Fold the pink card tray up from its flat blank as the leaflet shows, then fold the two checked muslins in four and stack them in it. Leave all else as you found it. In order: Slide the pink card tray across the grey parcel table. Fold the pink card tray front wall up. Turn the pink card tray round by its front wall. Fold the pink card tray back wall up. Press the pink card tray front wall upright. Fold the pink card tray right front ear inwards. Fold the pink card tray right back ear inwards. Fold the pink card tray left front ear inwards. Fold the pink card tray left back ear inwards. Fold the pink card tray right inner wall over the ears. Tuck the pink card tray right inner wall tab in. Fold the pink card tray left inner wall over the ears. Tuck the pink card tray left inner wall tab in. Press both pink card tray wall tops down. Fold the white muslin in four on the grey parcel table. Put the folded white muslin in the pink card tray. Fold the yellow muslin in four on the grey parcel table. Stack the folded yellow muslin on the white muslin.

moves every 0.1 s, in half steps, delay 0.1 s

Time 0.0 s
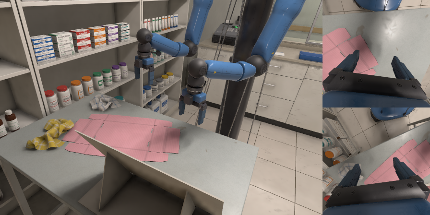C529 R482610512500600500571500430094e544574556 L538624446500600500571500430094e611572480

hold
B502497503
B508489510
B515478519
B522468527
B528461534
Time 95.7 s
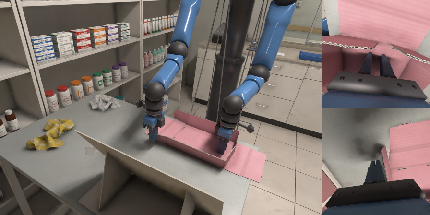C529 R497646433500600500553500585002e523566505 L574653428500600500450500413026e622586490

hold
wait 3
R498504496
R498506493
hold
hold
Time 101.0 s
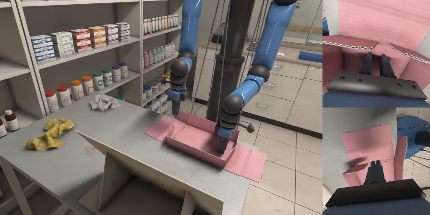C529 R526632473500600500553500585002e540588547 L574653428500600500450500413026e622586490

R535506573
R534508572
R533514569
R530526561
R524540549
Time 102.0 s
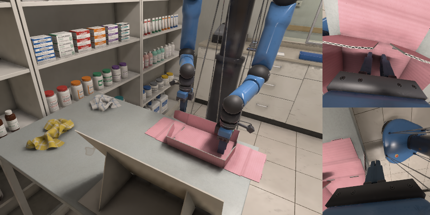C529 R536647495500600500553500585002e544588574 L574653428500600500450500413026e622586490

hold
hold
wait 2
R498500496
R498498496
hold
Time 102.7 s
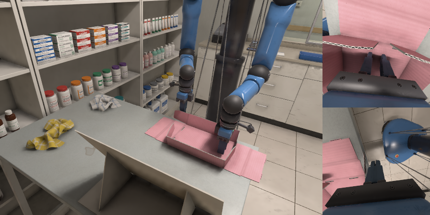C529 R536647495500600500553500585002e544588574 L574653428500600500450500413026e622586490

hold
hold
R496502489
R490502481
R485502472
R481504466
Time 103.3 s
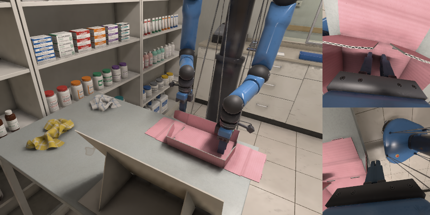C529 R535647493500600500553500585002e544588570 L574653428500600500450500413026e622586490

R478504464
R478506464
R475506464
R476510467
R478510464
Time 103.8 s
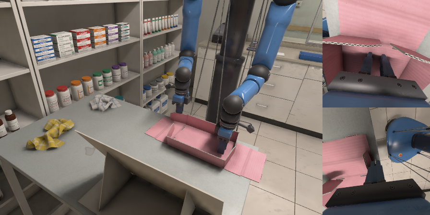C529 R529646484500600499553500585002e543589561 L574653428500600500450500413026e622586490

R482508462
R488508461
R495508459
R503508459
R510506459
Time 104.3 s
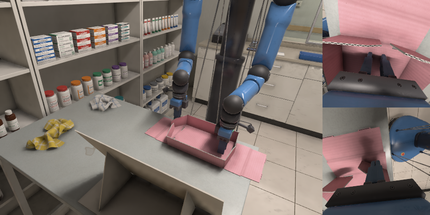C529 R527647473500600500553500585001e541588551 L574653428500600500450500413026e622586490

R516506462
R521506465
R528506469
R533504473
R535502480
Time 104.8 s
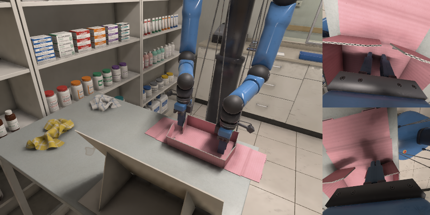C529 R534647465500600500553500585002e541587544 L574653427500600500450500413026e622586490

R537502487
R536502494
R535500498
R530502502
R522502502
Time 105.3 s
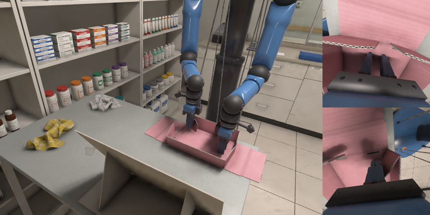C529 R543647464500600500553500585002e543587543 L574653427500600500450500413026e622586490

R510502501
hold
hold
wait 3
R498504499
hold
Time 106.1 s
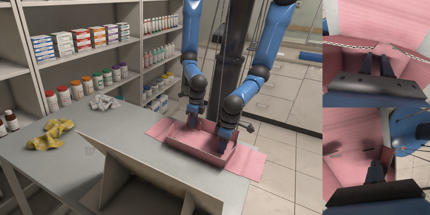C529 R545647465500600500553500585002e543587544 L574653427500600500450500413026e622586490

hold
hold
R488500495
R477498494
R465494495
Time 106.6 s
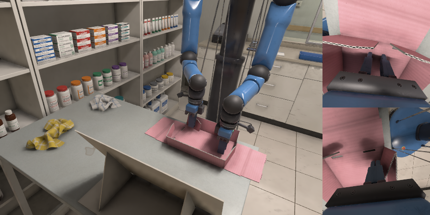C529 R542647465500600500553500585002e543587544 L574653427500600500450500413026e622586490

R459490500
R458486504
R460482508
R464476512
R470468517
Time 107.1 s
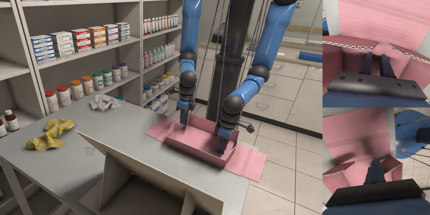C529 R532642467500600500553500585002e541587546 L574653427500600500450500413026e622586490

R477456515
R487450510502500501507
R500460487
R512474463500500500516
R518486447
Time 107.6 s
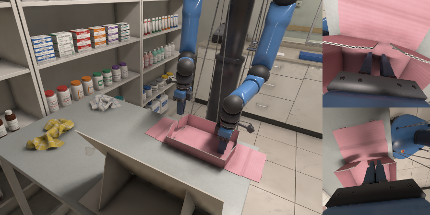C529 R531630465500600500553501585018e541587544 L574653427500600500450500413026e622586490

R523494441501500498517
R529506441
R530520445500500500521
R531526447
R531530450500500500511
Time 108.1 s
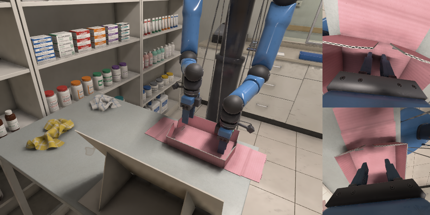C529 R539633452500600500553500585053e542583530 L574653427500600500450500413026e622586490

R524542465
R514554480500500500505
R506562489
R502562494
R501550496
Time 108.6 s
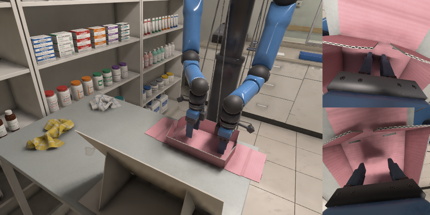C529 R543648447500600501553500585065e543581526 L574653427500600500450500413026e622586490

R501534496
R500524497
R500516497
R498512496
R498512496
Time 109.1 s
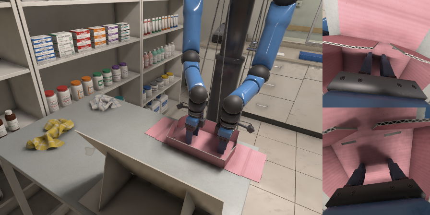C529 R543653447500600500553500585065e543581525 L574653427500600500450500413026e622586490

R498514496
R498518496
R498520496
R498522496
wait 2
L498512499501500498497
L500502497501500498494
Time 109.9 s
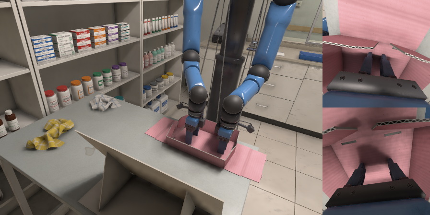C529 R543653447500600500553500585065e543581524 L574653427500600499450500413026e622586490

L500484497
L499464494502498501485
L498444493500488500500
L499430494500478500496
L504428493502472501500
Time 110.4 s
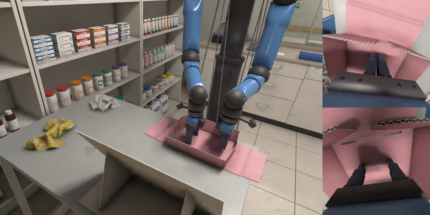C529 R543653447500600500553500585065e543581524 L574643427500600499456499410004e623586490

L508436491504468501500
L517464486507468504500
L528492479511470506500
L534504478511468506500
L534504478511468506500
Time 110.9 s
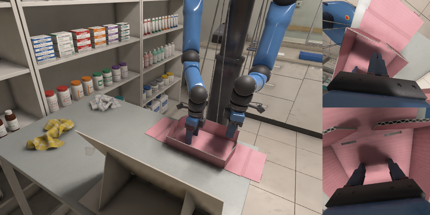C529 R543653447500600500553500585065e543581524 L580631424495600505487504401003e624586488

L534504478512468507500
L532502477511468509500
L534502478509470508500
L534504478511470506500
L532504477512468507500
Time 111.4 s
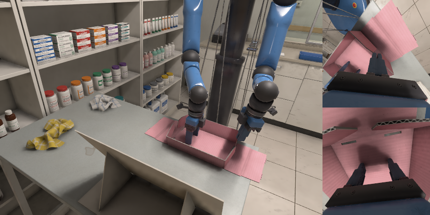C529 R543653447500600500553500585065e543581524 L590631420484598512517514402003e628586486

L532504477512470507500
L532512477515472507500
L531520479519474508500
L531526479521476509500
L532530480521476509500
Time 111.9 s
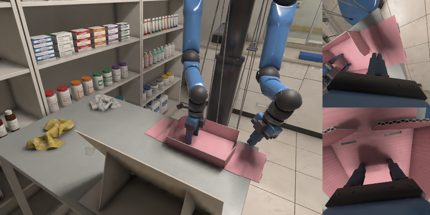C529 R543653447500600500553500585065e543581524 L598634415473594520538529412003e631585480

L532528480522476508500
L531528479522476508500
L531528479522476508500
L531528479524476509500
L531528479524476509500
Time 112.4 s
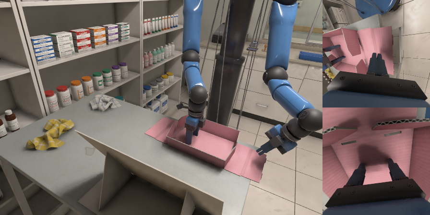C529 R543653447500600500553500585065e543581524 L608641411459586531553550432003e635581470

L531528479522476508500
L531528479521476509500
L529528477521478509500
L521532481518484507500
L512536489513488506500
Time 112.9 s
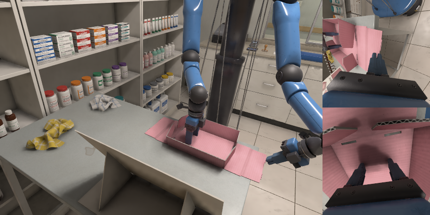C529 R543653447500600500553500585065e543581524 L616648406443574537560568457003e642571454

L503536497509494505500
L498526499
L497514497
hold
hold
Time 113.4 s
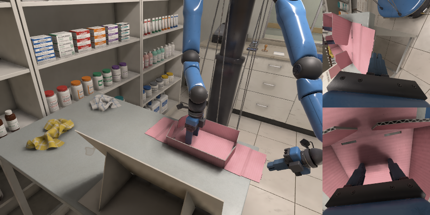C529 R543653447500600500553500585065e543581524 L617654406439570538559571462003e645561443

hold
L500504497
hold
L500508503
L504514511
L507518519500498497500
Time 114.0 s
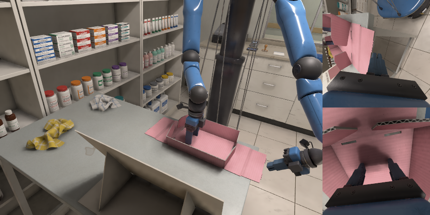C529 R543653447500600500553500585065e543581524 L618656408440570538559571462003e645564446

L508520525
L505522528498500499500
L501522524
L489522519501500498500
L481518513501500498500
